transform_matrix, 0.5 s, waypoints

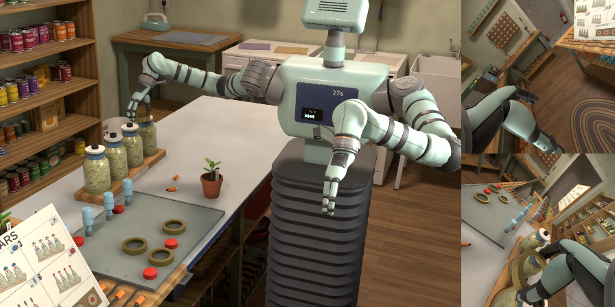R -12 -698 243, 1 0 -100, 96 -27 1, 67, tips 14 1 105, 17 81 106, 3 80 105. L 554 109 322, 0 0 -100, -100 0 0, 81, tips 13 10 103, 18 -89 104, 3 -90 105. Base. Camera 1678 261 901, -87 -31 -39, -34 94 2
right matrix: 0.269 0.963 0.007 -0.012 0.963 -0.269 -0.004 -0.698 -0.002 0.008 -1.000 0.243; gripper: 0.067; thumb: 0.014 0.001 0.105; index: 0.017 0.081 0.106; middle: 0.003 0.080 0.105
left matrix: 0.000 -1.000 -0.001 0.554 -1.000 0.000 0.001 0.109 -0.001 0.001 -1.000 0.322; gripper: 0.081; thumb: 0.013 0.010 0.103; index: 0.018 -0.089 0.104; middle: 0.003 -0.090 0.105
base: 0.000 0.000 0.000

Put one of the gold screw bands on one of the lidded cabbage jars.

right matrix: 0.541 0.841 -0.007 -0.142 0.841 -0.541 -0.003 -0.754 -0.006 -0.004 -1.000 0.222; gripper: 0.052; thumb: 0.013 0.017 0.105; index: 0.018 0.073 0.108; middle: 0.004 0.073 0.105
left matrix: 0.000 -1.000 -0.002 0.554 -1.000 0.000 0.002 0.109 -0.002 0.002 -1.000 0.323
